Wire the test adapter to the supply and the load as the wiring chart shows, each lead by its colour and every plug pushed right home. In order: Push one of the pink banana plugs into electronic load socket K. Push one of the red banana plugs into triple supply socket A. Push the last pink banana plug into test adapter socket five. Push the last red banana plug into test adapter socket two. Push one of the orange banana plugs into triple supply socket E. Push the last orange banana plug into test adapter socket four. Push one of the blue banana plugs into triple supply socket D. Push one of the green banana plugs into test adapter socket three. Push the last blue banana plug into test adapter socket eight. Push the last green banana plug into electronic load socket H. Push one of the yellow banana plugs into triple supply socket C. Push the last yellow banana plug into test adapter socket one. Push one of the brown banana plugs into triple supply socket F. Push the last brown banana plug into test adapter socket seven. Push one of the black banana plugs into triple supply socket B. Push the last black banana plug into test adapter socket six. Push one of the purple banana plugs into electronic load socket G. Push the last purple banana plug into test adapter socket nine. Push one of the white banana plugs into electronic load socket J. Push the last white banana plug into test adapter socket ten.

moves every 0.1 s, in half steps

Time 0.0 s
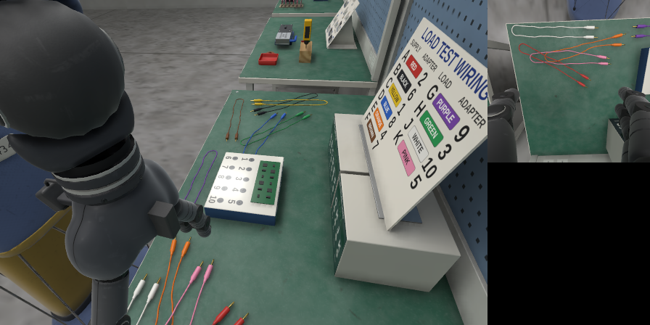C540 R471581288499600500530500596152t500408677i515590678m485590678e386488221

R498498502
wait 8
Rt500501500i500499500m500499500
R498500504t500509500i500491500m500491500e498496502
R498502504t500512500i500488500m500488500e494492502
Rt500511499i500489499m500489499e496496500
Rt500508499i500490499m500490499
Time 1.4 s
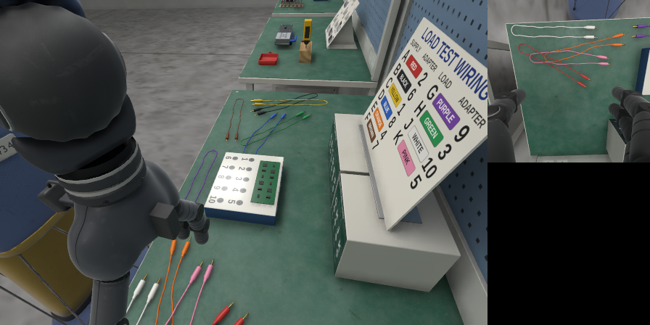C540 R470581288499600500530500596135t500420677i515578678m485578678e386486222

Rt500506500i500489500m500489500
Rt500506500i500488500m500488500
Rt500506500i500488500m500488500
Rt500507500i500488500m500488500
R498496504t500508500i500488500m500488500
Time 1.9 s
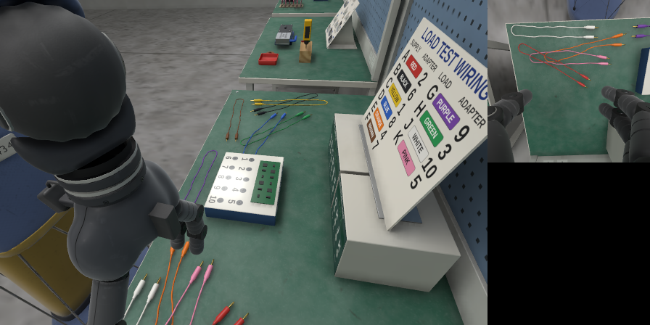C540 R470581288499600500530500596108t500430677i515560678m485560678e386486222

R496494506t500509500i500488500m500488500
Rt500509500i500488497m500488497
Rt500509500i500488492m500488492
Rt500510500i500487486m500487486
R500498502t500510500i500488486m500488486
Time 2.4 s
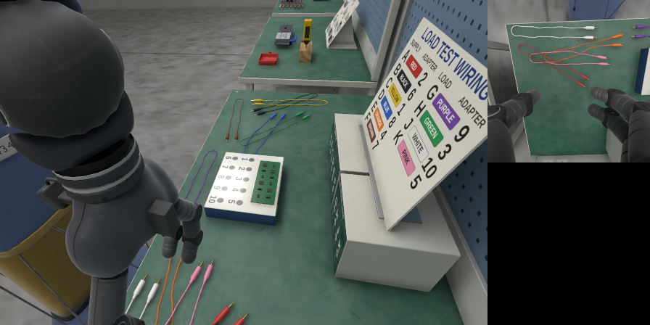C540 R470581289500600500530500596073t500444677i515540670m485540670e386486222

Rt500511495i500489490m500489490
Rt500512489i500490495m500490495
Rt500512485i500491499m500491499
Rt500512487i500495500m500495500e500500496
Rt500509492i500495500m500495500
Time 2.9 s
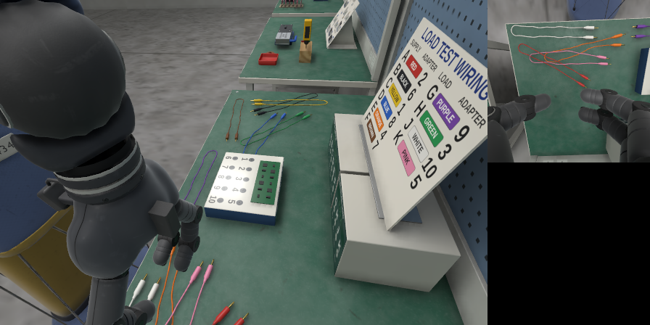C540 R470581289499600500530500596038t500464662i515525660m485525660e386486222

Rt500507497i500496500m500496500e504496494
R498500502t500505499e506496492
Rt500505500e506494492
Rt500507500e506494492
Re506492492
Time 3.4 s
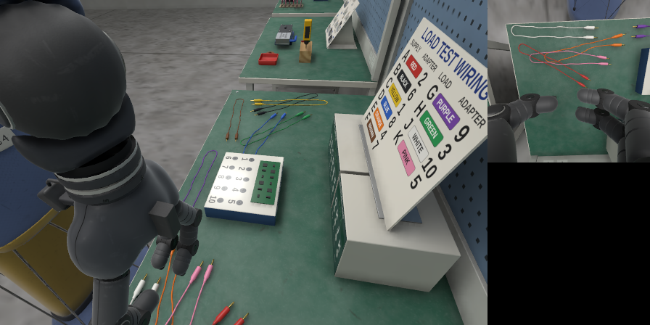C540 R470581289499600500530500596025t500474658i515521660m485521660e387483221

Rt500501500i500499500m500499500e506490492
Rt500502499i500497499m500497499e505490490
Rt500499500i500499500m500499500e507488490
Rt500503499i500498499m500498499e507488490
Rt500501500i500501500m500501500e509486489
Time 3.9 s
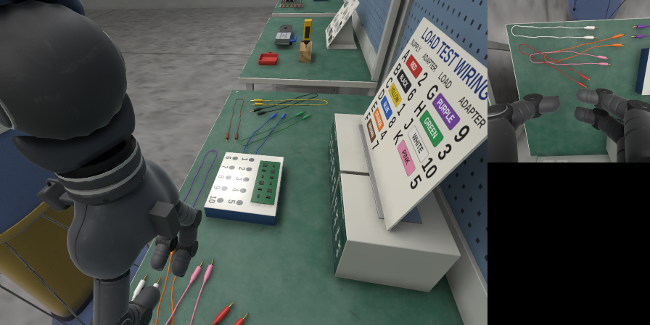C540 R470581289499600500530500596020t500477658i515519660m485519660e389479219

Re509484489
Rt500500501e509484489
R498500502e509484489
Re509484489
Re509484489
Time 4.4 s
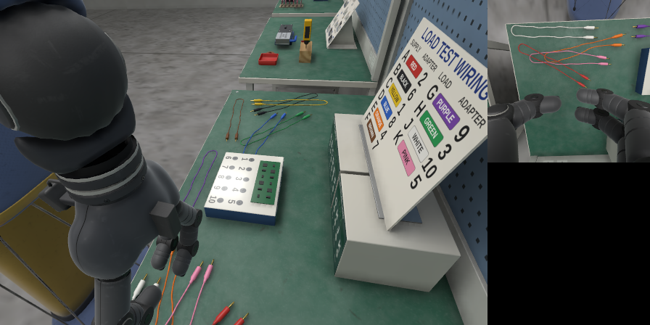C540 R470581289499600500530500596020t500478659i515520660m485520660e393473217

Re509484491
Re509484491
Re509484491
R500496502e509484491
Re509486491
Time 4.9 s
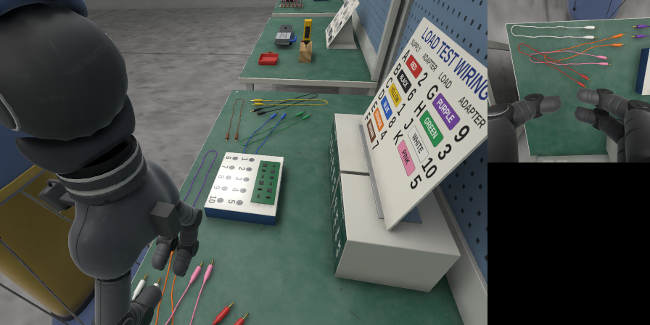C540 R470581289499600500530500596020t500478659i515520660m485520660e396467216

Re509486491
Re510484493
Re510484493
Re510486493
Re510486493
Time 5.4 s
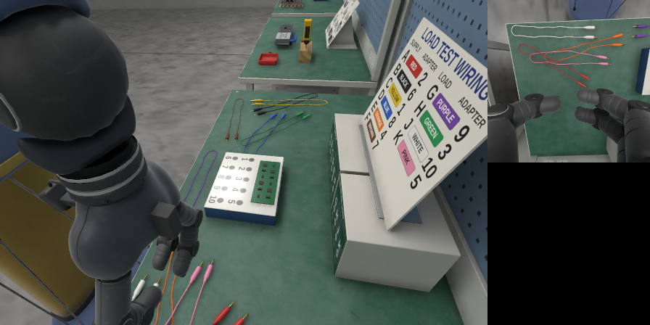C540 R470581289499600500530500596020t500478659i515520660m485520660e399461215

Re510486493
Re510484493
Re510484495
Re510484495
Re508488496
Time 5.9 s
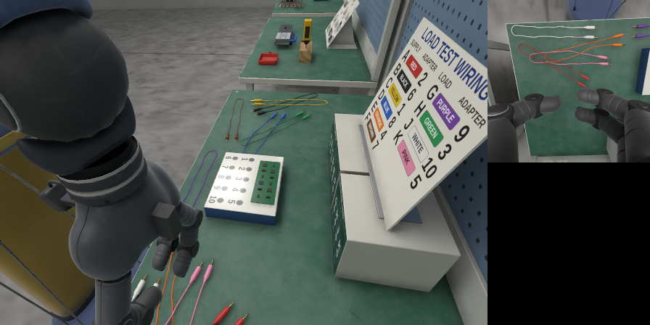C540 R470581289499600500530500596020t500478659i515520660m485520660e403456215

Re506490496
R498496502e506492496
Re504494496
Re504496496
hold
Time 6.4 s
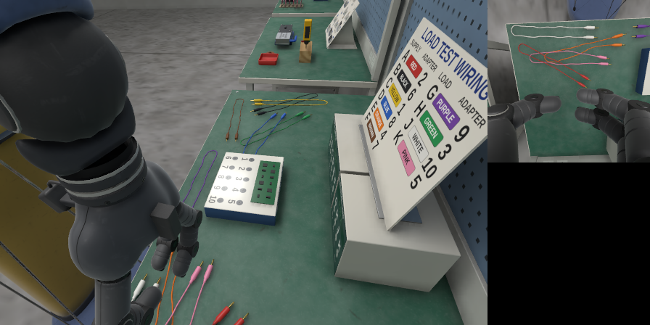C540 R470582289499600500530500596020t500478659i515520660m485520660e405453215

R500494504e502496498
Re502498498
hold
hold
hold
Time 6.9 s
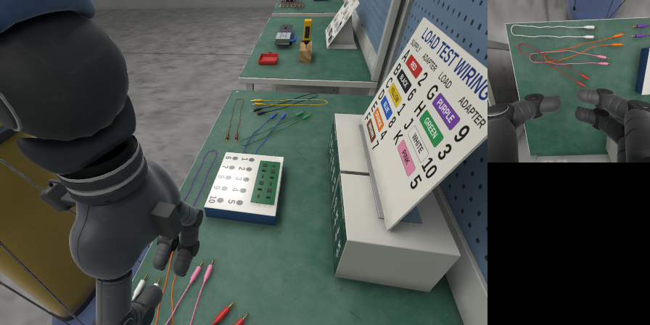C540 R470581289499600500530500596020t500478659i515520660m485520660e406451215

hold
hold
hold
B500505502
B500515506
B499525511
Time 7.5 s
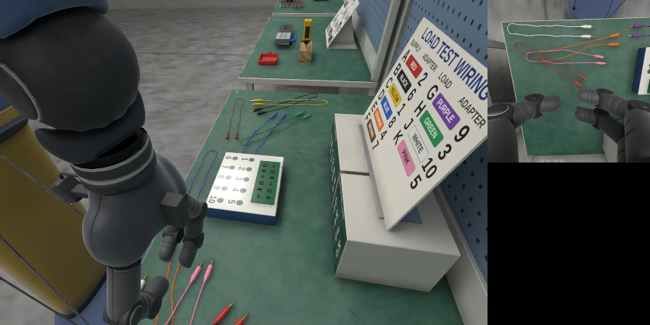C540 R472581294500600501528499596020t500478659i515520660m485520660e408451218

B498534515
B498543519
B498552522
B497558525
B497563527
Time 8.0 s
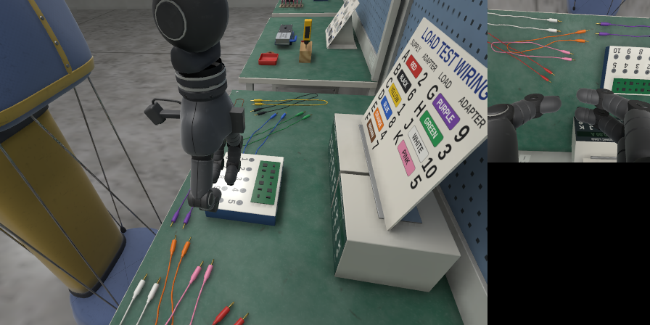C540 R486581333499600500520500598020t500478659i515520660m485520660e427451249

B497565529
B496567530
B496568530
B497565528
B497562527
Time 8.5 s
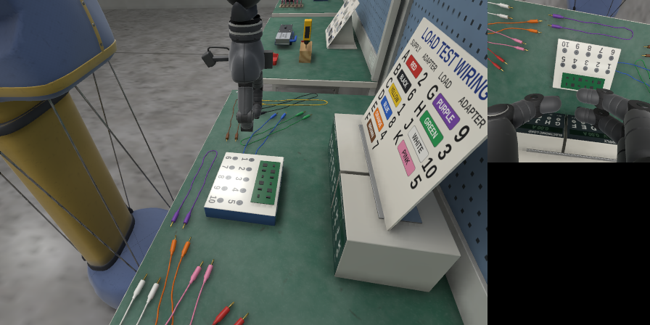C540 R499581385499600500510500600020t500478659i515520660m485520660e449451294

B497556525
B498550522
B498542518
B498533514
B499523510
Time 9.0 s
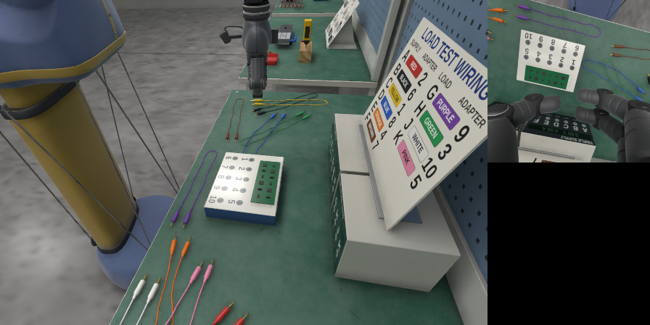C540 R504581419499600500503500600020t500478659i515520660m485520660e461452327

B500512505
hold
hold
hold
hold
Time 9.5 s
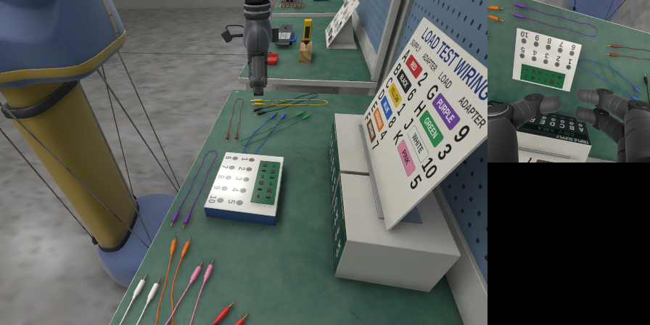C540 R505581420499600500502500600020t500478659i515520660m485520660e463452332

hold
R497496505 E492500
R498498502 E469500
E436501
R498498500 E404501
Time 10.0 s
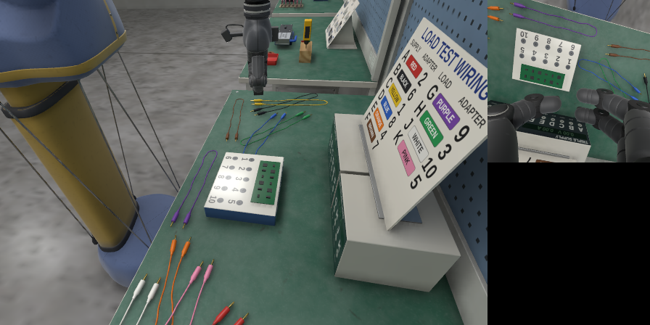C540 R505581421499600500502500600020t500478659i515520660m485520660e463452332

E384501
E381501
E395501
E425501
hold
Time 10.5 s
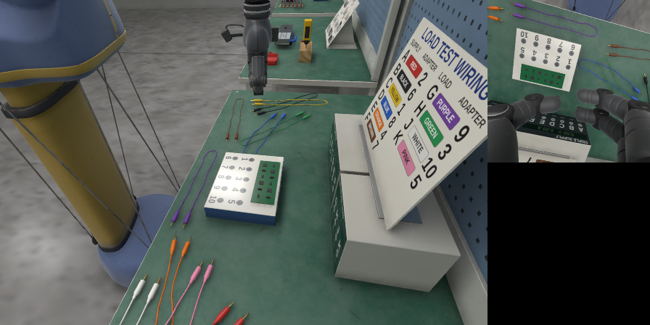C540 R505581421499600500502500600020t500478659i515520660m485520660e463451332

hold
hold
hold
hold
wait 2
R491504480500492500500
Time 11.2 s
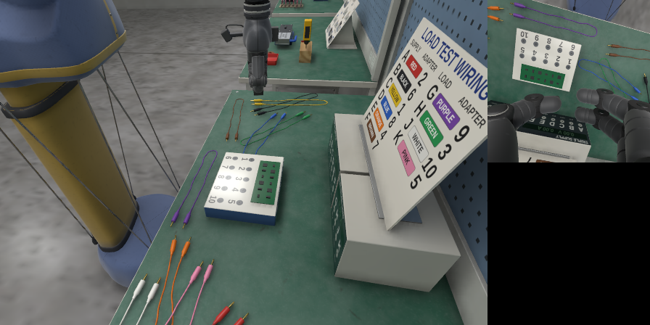C540 R505581420499600500501500600020t500478659i515520660m485520660e463451332

R481514456500482500500
R471524427500472500500
R463530406499464498500e433526426
R456534394500460500500e420528419
R456536389500458500500e410532418
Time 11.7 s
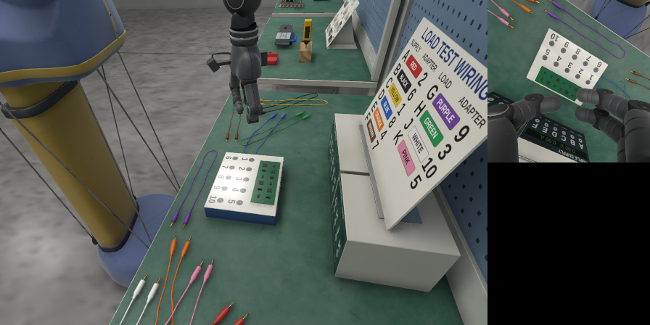C540 R496590396499600501471499596020t500478659i515520660m485520660e448457315

R456538389499456498500e406536423
R457536391497456499500e407538429
R457536391497456499500e402542432
R458538388497456499500e398544437
R456542389497456499500e397546442
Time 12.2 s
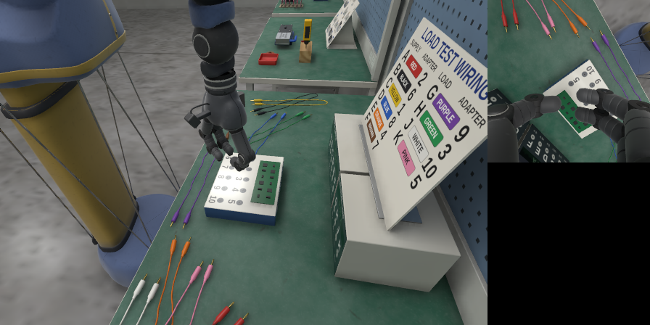C540 R484601366500600500434500575020t500478659i515520660m485520660e421467296

R459548394497456499500e404548452
R464566403497454499500e420550463
R468580417498454501500e444546475
R475590434497458499500e462540483
R481588451499462498500e481532491
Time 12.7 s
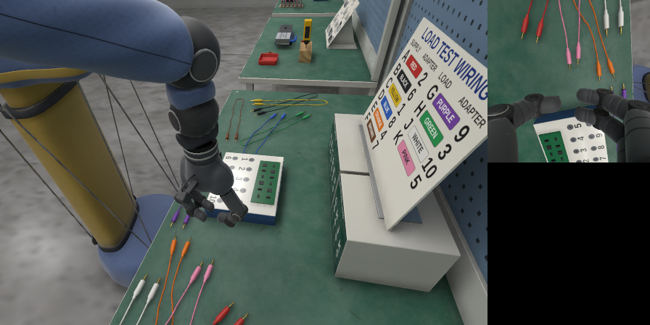C540 R476622342499600500409499542020t500478659i515520660m485520660e403479287

R485570467499472498500e487536494
R490544478499482498500e484534493
R494520490499490498500
hold
hold
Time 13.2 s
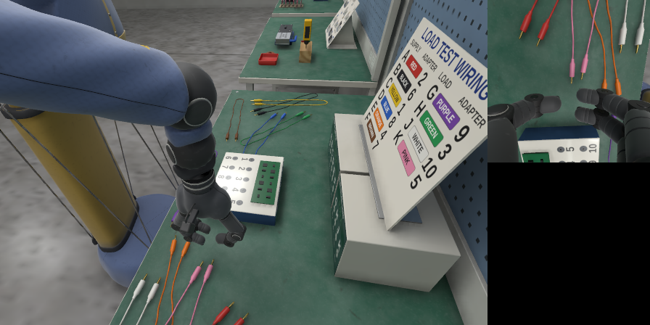C540 R474631338500600500405500531020t500478659i515520660m485520660e400485286

hold
hold
R500498504
hold
R500496504
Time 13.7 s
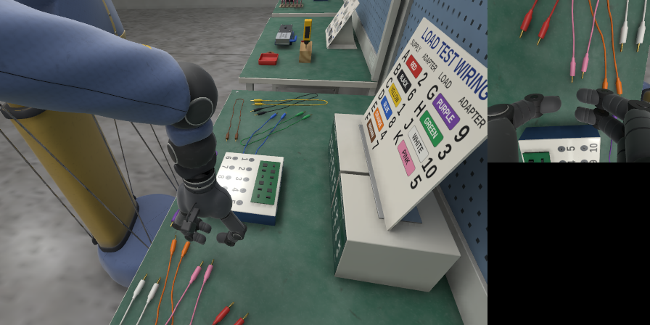C540 R475631338500600500405500531020t500478659i515520660m485520660e401485286

hold
hold
hold
R499520505499498498500t500497500i500503500m500503500
R502544511499496498500
R501568513500494500500
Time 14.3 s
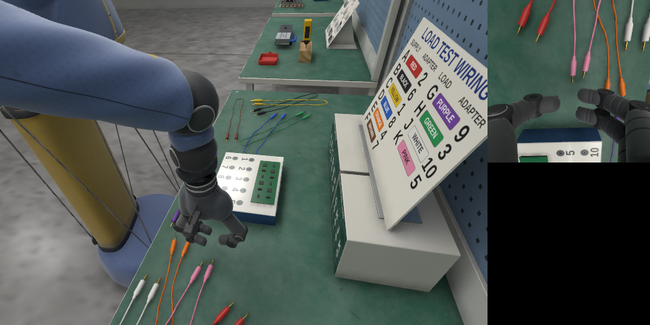C540 R475636339500600500404500529024t500476659i515522660m485522660e404486287

R504580514500494500500
R501570509e528538509
R498548504e503542501
R491526493e485532495
R490510483e476518491
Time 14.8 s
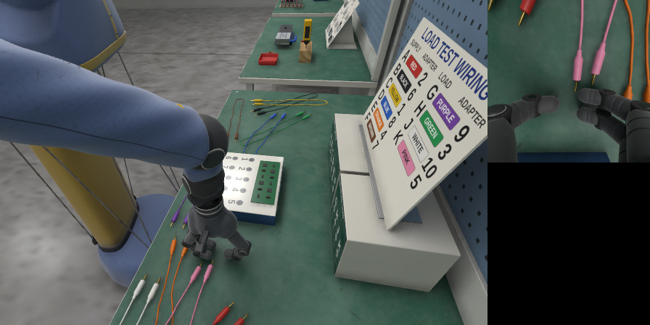C540 R475652340500600500404500527026t500475659i515523660m485523660e411495289

R490502476e468518489
R491498473e462518487
R489498469e461520488
R491498468e461518488
R488498468i500501501
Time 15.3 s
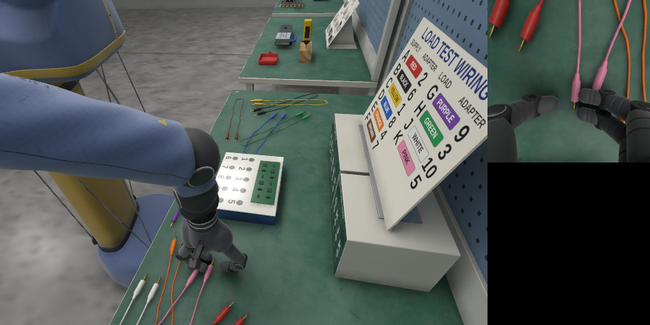C540 R473653332500600500404500527025t500475659i515523659m485523660e401499286

R488498468
R489496477
R485496486
R488498495
hold
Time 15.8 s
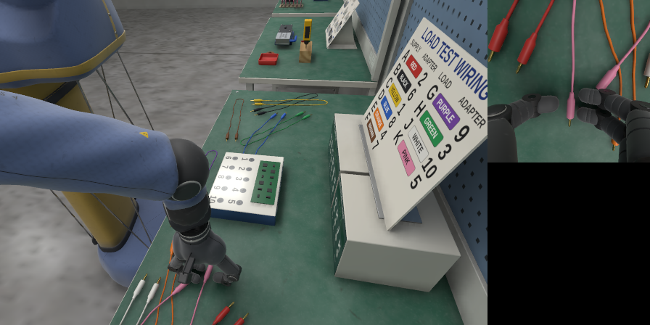C540 R470653326500600500404500527026t500475659i515523660m485523660e396499285

hold
hold
Rt500506500i500495500m500495500
hold
Ri500495500
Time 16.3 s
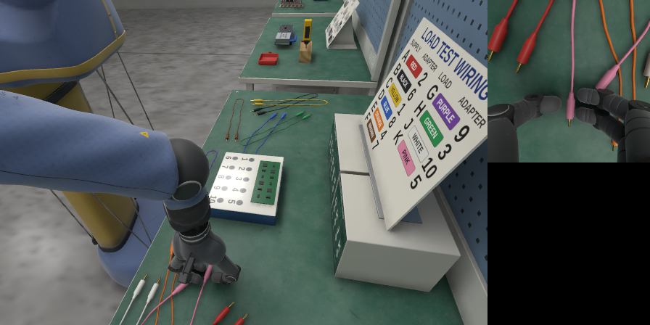C540 R470653326500600500404500527018t500479659i515520660m485520660e396499285

Rt500503500i500495500m500495500
Rt500503500i500495500m500495500
Rt500503500i500495500m500495500
Rt500504500i500495500m500501500
Rt500504500i500495500m500502500
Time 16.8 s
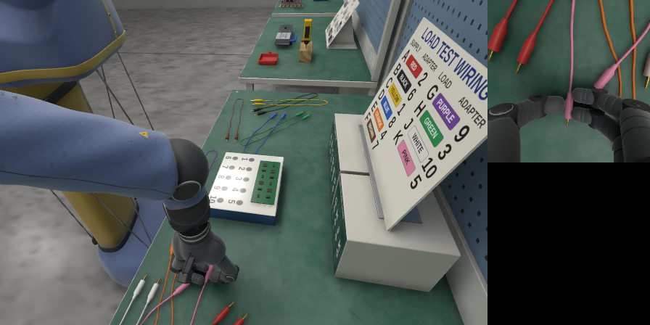C540 R470653326500600500404500527008t500484659i515513660m485514660e396499285

Rt500504500i500495500
Rt500504499i500495500
Rt500502498i500498499m500497499
Ri500498498
hold
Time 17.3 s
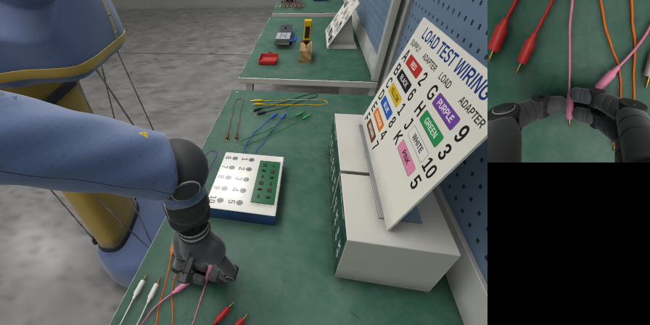C540 R470653326500600500404500527004t500486658i515510660m485516660e396499285

Rt500503498i500497498m500497499
hold
Rt500504498i500496498m500497499
hold
Rm500496499
Rt500505497i500495497
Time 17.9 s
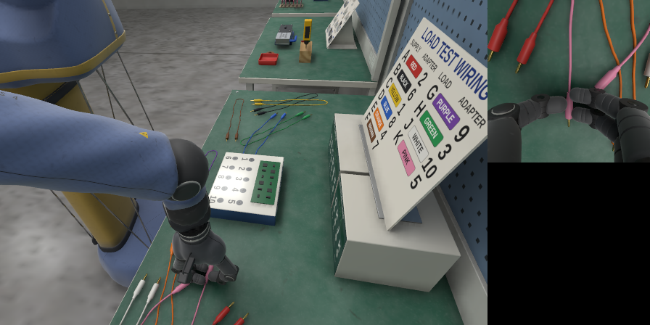C540 R470653326500600500404500527004t500486658i515510660m485515660e396499285

R497496499
Rt500506497i500494497m500495498
hold
Rt500507496i500493496m500494497
hold
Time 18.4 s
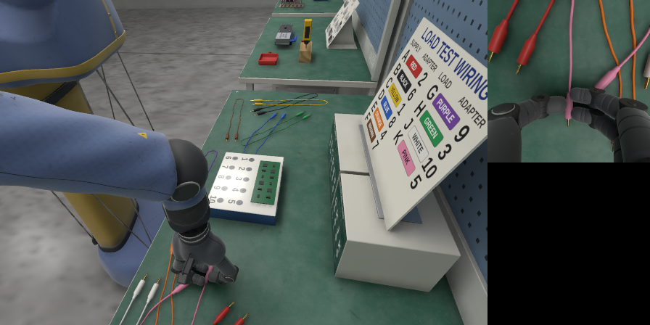C540 R470653326500600500404500527003t500486658i515510660m485514660e395499285

R498494504t500508496i500492495m500494497
R501474509
R508450514500504500500t500509495i500491495m500493497
R527432519500522500500
R551426524502542499500
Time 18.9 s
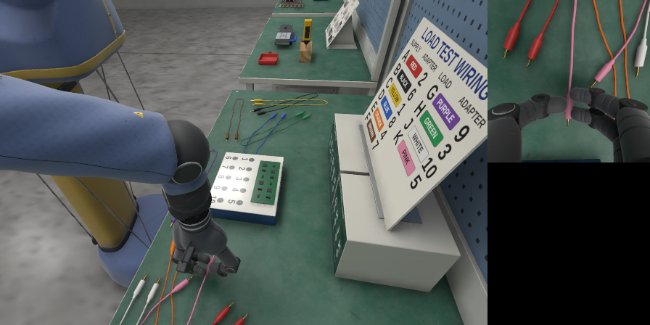C540 R473644328501600500406501533003t500486658i515510660m485514660e394497284

R578432522502560499500t500510494i500490494m500492496e548482511
R593442520503574501500
R601446518503580501500t500511493i500489493m500491495
R598448517500580500500
R597448520500580500500
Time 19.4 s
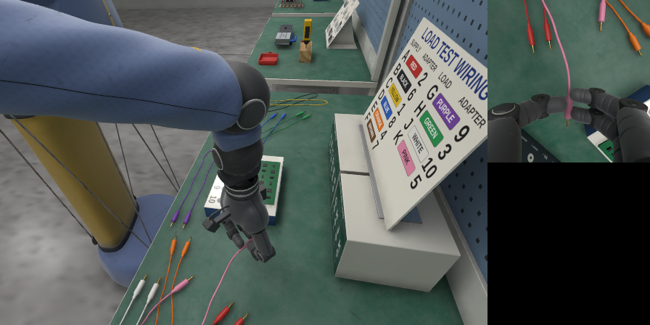C540 R497629333502600501447500585003t500486658i515510660m485514660e409494289

R597446520501580497500e574490528
R591454516501576497500e568488530
R582468517499568498500
R564506514499554498500
R543544510499536498500
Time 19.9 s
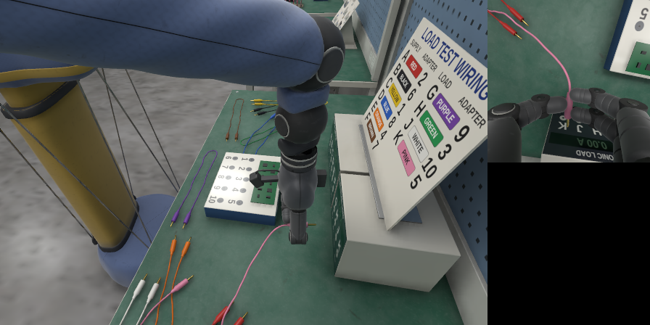C540 R521621337503600500511500599003t500486659i515510660m485514660e427493297

R519572505499518498500
R504582502499506498500
R497572499e516532511
R496554500e512522509
R496528505
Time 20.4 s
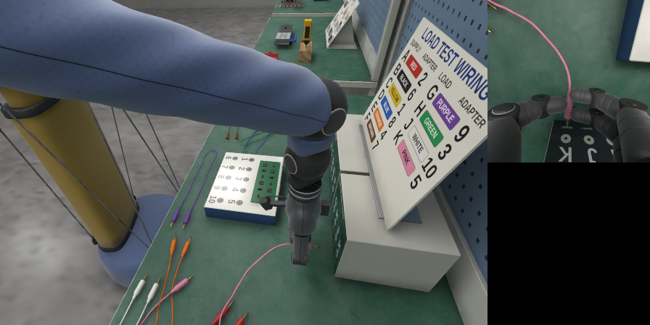C540 R524641337503600499519500598003t500486659i515510660m485514660e434501301

hold
R498496501
hold
R500496500
R517496497501502502500
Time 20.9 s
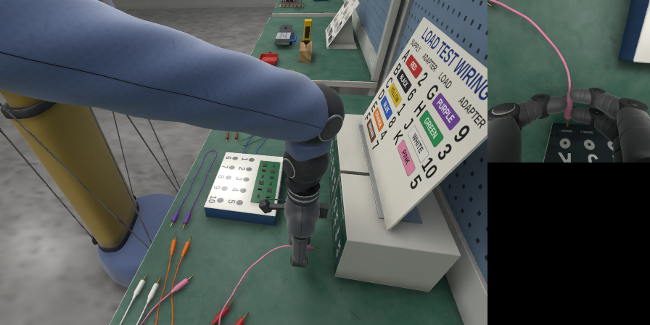C540 R524642337503600499519500598003t500486659i515510660m485514660e434501301

R538494494502502503500
R543496494500502504500
R534498494500502504500
R522498494
R515498498
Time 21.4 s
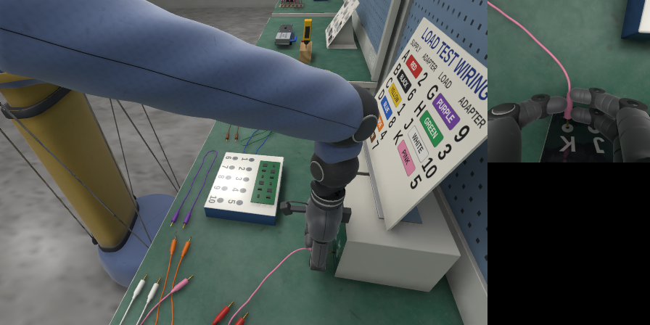C540 R533642335500600500521500598003t500486659i515510660m485514660e442503306

R506498499
hold
R498496501499500498500
hold
Rt500511494i500488492
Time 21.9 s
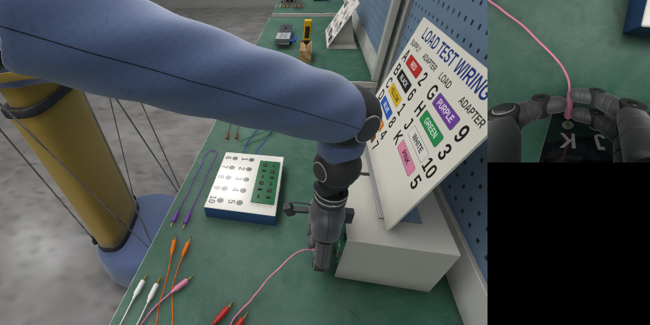C540 R535642335500600500520500598003t500486659i515510660m485514660e443503307

R501496502
R504496502500500496500
R507496500499500494500
R509496499
R512494500
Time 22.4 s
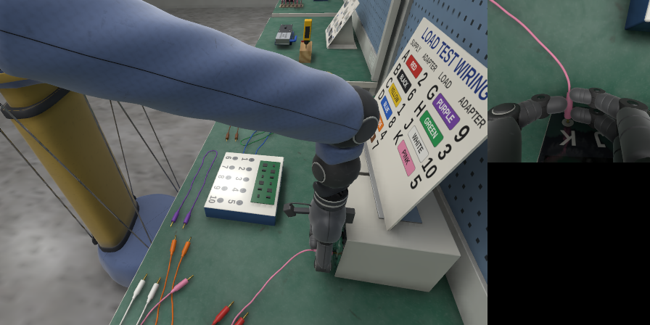C540 R536643334503600500520500598003t500486659i515510660m485514660e443503307

R513494499
R513494499
R515494498
R515494498
R516494500
